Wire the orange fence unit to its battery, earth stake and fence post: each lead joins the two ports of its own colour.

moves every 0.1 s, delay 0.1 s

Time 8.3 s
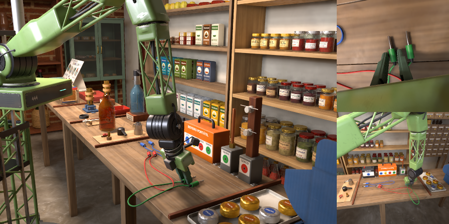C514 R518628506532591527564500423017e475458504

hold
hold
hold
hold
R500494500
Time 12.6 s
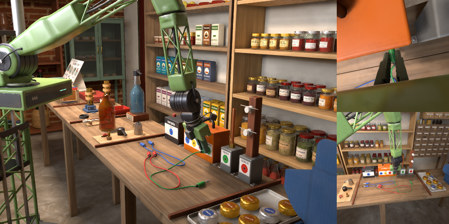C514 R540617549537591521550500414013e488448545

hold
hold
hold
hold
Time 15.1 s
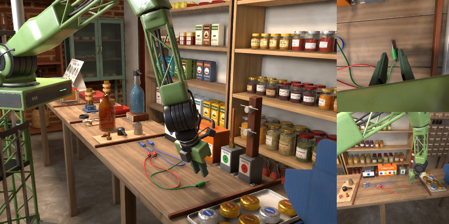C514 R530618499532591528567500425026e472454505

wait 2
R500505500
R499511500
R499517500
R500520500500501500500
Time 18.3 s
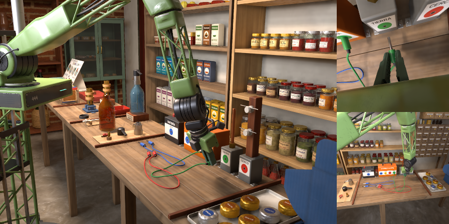C514 R542617520536591522551500414013e482452524

hold
hold
hold
R504500502500501500500
R507500504
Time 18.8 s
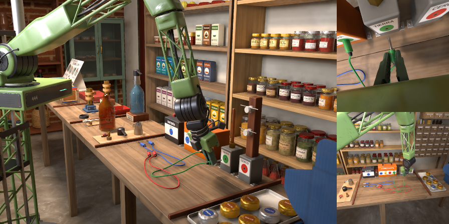C514 R543618521536591521551500414013e482452524

R509500506
R510500505
R510500506
R510500506
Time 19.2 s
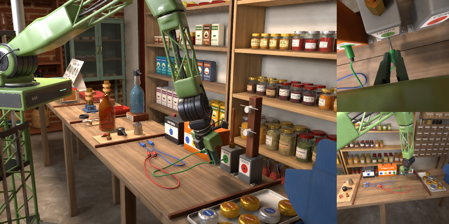C514 R546618523536591521550500413013e484453527

R512500507
R513500507
R513500507
R513500508
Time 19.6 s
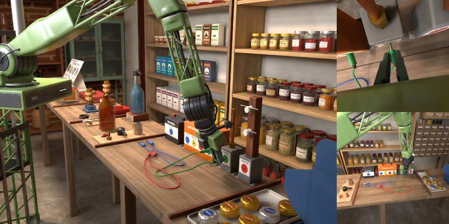C514 R550618525536591521550500413014e485454529

R515500508
R515500508
hold
hold
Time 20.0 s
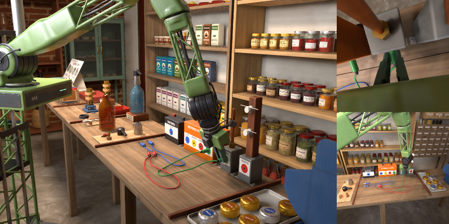C514 R554618527535591520550500413014e487455532

hold
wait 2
R504500502
R501500500
R500500500
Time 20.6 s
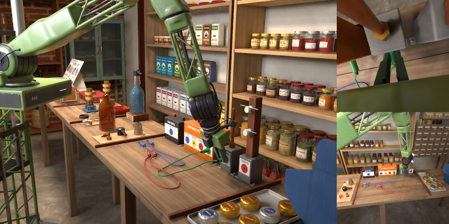C514 R554618527535591520550500413013e487455532

R500500501501500499512
R500500501501500499500
hold
hold
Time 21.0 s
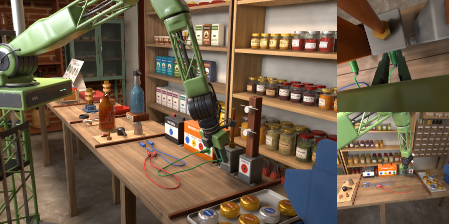C514 R554618527536591520550500413025e487455531

hold
hold
hold
R497494499
R492487497
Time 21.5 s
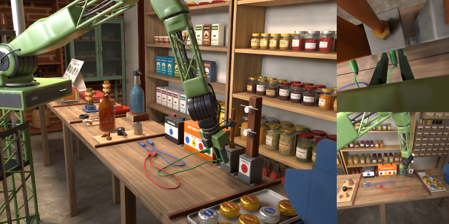C514 R554618527537591521550500413026e487455531

R482483497500496500500
R470484500500492500500
R458490505500487500500
R450496509500483500500
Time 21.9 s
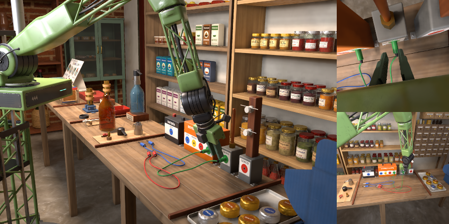C514 R546612526536591523554500416026e482448529

R447502512501481501500
R448502514501480501500
R449501515500480500500
R452502516500480500500
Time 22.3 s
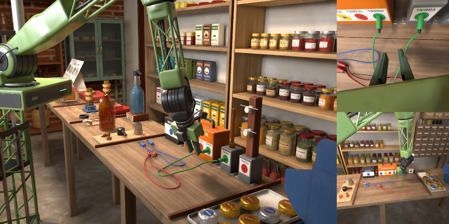C514 R525611531528590532575500433026e477443525

R455502518500480501500
R458502520500479501500
R462502523500479501500
R467503525500480501500
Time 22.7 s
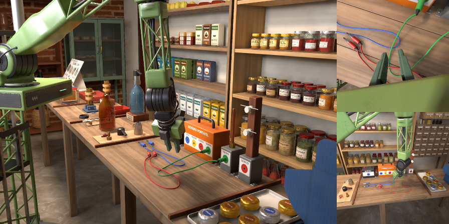C514 R505611539518591538591499458026e475440523

R473503528500480501500
R478502531500480501500
R483503534500480500500
R487503536501481500500
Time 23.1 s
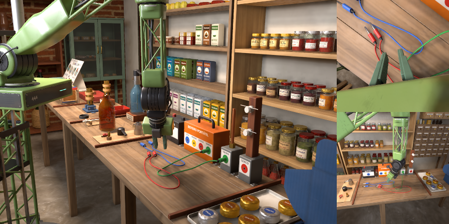C514 R493612550506591541599500486026e477440529

R490504535501482501500
R491505532500483501500
R493508524500487500500
R495511515500491500500
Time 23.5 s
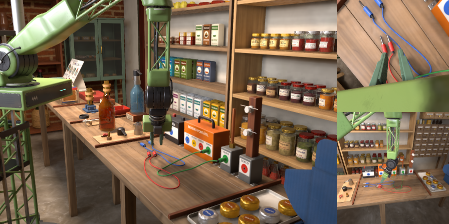C514 R488614565494591542599500514026e483441542

R497509506
R499505502
hold
hold
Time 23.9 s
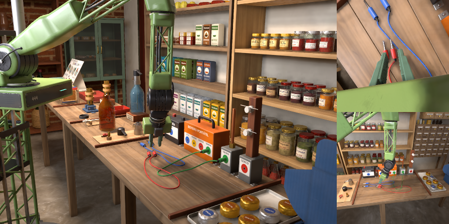C514 R487617569491591541598500522026e486445545

hold
R500500500
R500501500500500500492
R501507500
R502513500
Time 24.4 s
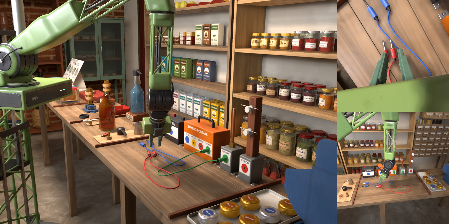C514 R487618569491591541598500521026e486445545

R502517500
R501518500
R501514500
R500510500
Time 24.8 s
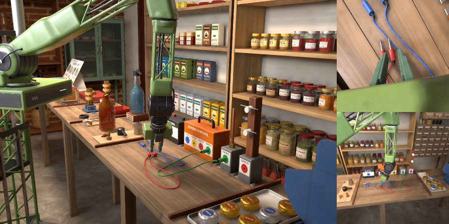C514 R488624569491591541598500521023e489451544

R500509500
R502510501
R501506501
hold
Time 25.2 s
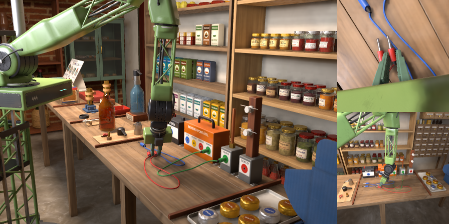C514 R488628569491591541598500521016e491455544

hold
hold
R501501500500501500483
hold
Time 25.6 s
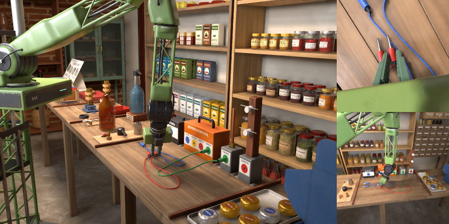C514 R487628569491591541598500521017e491455544

hold
hold
hold
hold
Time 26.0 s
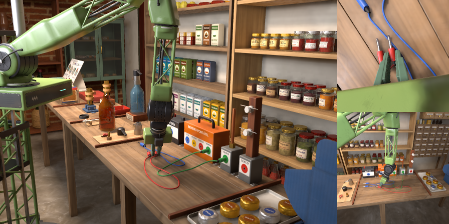C514 R488628569491591541598500521013e491455543

R500494500
R500487500
R503480499500503500500
R508479497500508500500
R513484495500513500500
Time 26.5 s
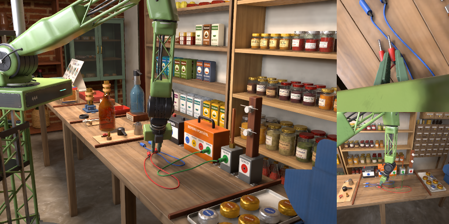C514 R488623569492591541598500519013e489450544

R516490494500516500500
R518495493500518500500
R520496492500519500500
R520496492500519500500
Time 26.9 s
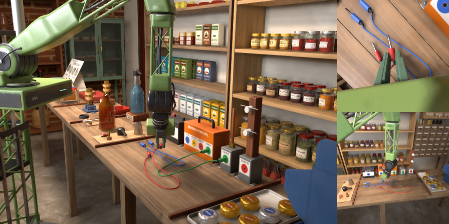C514 R495618567501591542600500497013e486446542

R520497492500519500500
R519497493500519499500
R519498493500520499500
R519498492500520500500
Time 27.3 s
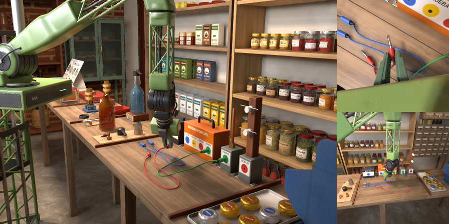C514 R503617563513591540595500469013e485444541

R520499492500519500500
R519500492500519500500
R519500492500519500500
R519500492500519499500
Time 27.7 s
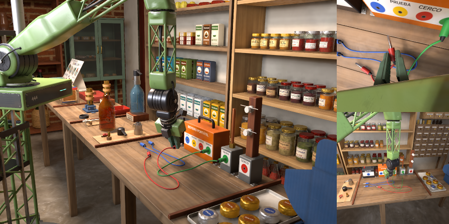C514 R511617560524591535582501443013e485444541

R519501492500519499500
R518502492500518500500
R517502492499517500500
R513501494499513500500
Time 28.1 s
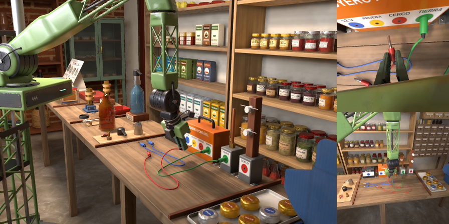C514 R519617556533591527563501422013e486445543

R508501496500509500500
R504501498500505500500
hold
R501500500
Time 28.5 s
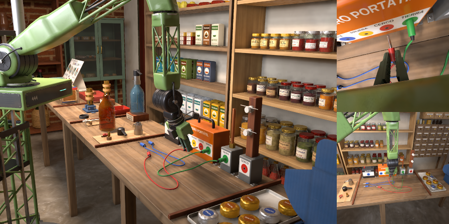C514 R523618554536591522551500414013e486445545

hold
R500500500
hold
hold
R503500502500501500500
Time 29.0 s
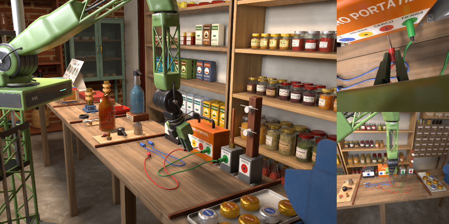C514 R523618554536591521551500414013e486445545

R507499504500502501500
R510500506
R510500506499500500500
R512500507
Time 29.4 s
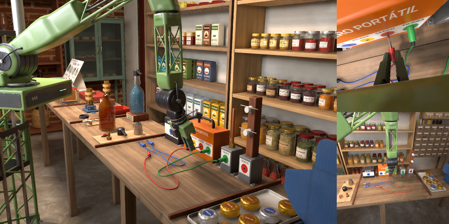C514 R526618556536591521549500413013e487445547

R513499508
R514500508
R514500508
R514500507
